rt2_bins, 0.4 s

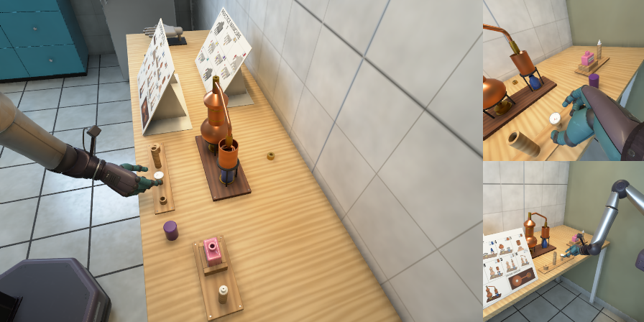R 548 266 69, 55 53 -65, 69 -72 0, 36, tips 15 11 125, 15 80 126, 6 44 74, -10 40 66, -21 39 59. Base. Camera 743 -242 724, 10 65 -75, 99 -7 8

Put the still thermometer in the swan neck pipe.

0 136 135 119 128 128 128 171 128 130 128 128 128 128 128 128 128 128 128 128 128 128 128 128 128 128
